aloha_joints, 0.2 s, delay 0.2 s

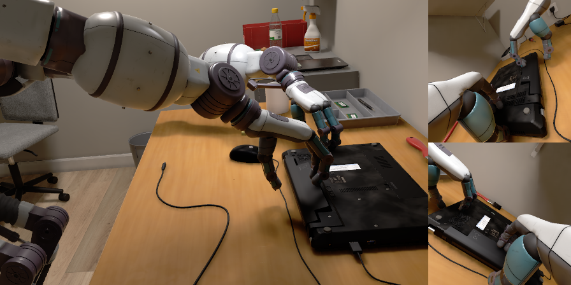R joints -17 137 35 89 74 -28 61, 945 -344 60, 14 0 -99, 99 0 14, 59, tips 22 18 153, 29 97 155, 6 98 154. L joints 116 6 -64 45 91 -49 -36, 1035 -152 43, 16 -26 -95, -47 83 -30, 38, tips 21 -27 153, 30 -84 154, 6 -87 154. Torso joints 221. Camera 822 -1090 465, -5 92 -39, 100 1 -9
[2.019, 0.110, -1.122, 0.788, 1.593, -0.849, -0.621, 0.32, 0.021, -0.027, 0.153, 0.030, -0.084, 0.154, 0.006, -0.087, 0.154, -0.303, 2.393, 0.607, 1.558, 1.285, -0.487, 1.061, 0.50, 0.022, 0.018, 0.153, 0.029, 0.097, 0.155, 0.006, 0.098, 0.154, 0.221]

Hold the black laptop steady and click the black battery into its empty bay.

[2.019, 0.099, -1.123, 0.766, 1.595, -0.853, -0.630, 0.20, 0.022, -0.031, 0.152, 0.030, -0.083, 0.154, 0.006, -0.084, 0.154, -0.377, 2.390, 0.676, 1.505, 1.351, -0.526, 0.962, 0.49, 0.022, 0.018, 0.153, 0.030, 0.097, 0.155, 0.006, 0.097, 0.155, 0.220]
